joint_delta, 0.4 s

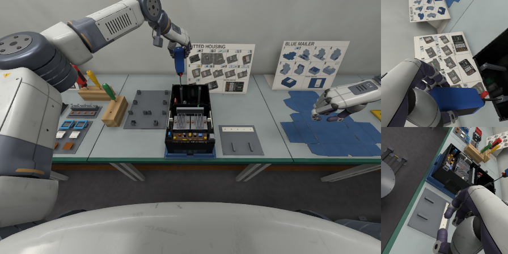R joints 97 91 -86 100 127 -90 -73, 389 -430 276, 1 0 -100, 8 100 0, 9, tips 17 30 107, 18 64 108, 6 44 74, -10 40 66, -21 39 60. L joints 99 20 -90 60 102 -55 -49, 735 51 319, 41 11 -90, -21 98 2, 36, tips 15 -20 124, 20 -71 126, 4 -71 125, -13 -71 122, -29 -67 109. Torso joints 676. Base. Head 0 54. Camera 122 0 611, 58 0 -81, 0 -100 0

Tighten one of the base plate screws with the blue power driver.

R500498500498500500500501i500500500m500500500r500500500l500500500 L497498499496501499496485t501465487i500521494m500511497r501506499l500500500 E500500
